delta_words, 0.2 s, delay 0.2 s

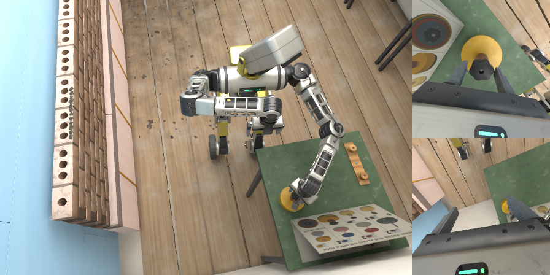R 199 1043 455, 0 100 0, 100 0 6, 110. L 376 1285 240, 0 100 0, -63 0 77, 60. Base. Camera 1401, -3 92 38, 100 3 0

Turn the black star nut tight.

R right 0 L right 0 cw 26 close 51 B500500500
